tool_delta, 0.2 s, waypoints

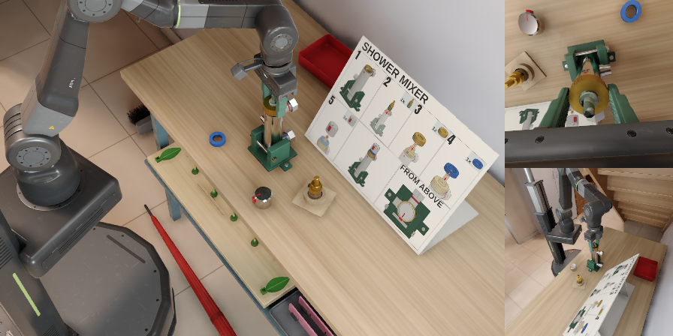R 46 1185 1029, 0 100 0, -50 0 87, 48. Camera 1368, 0 81 58, 100 0 0

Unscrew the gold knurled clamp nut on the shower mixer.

R500500500500500442489
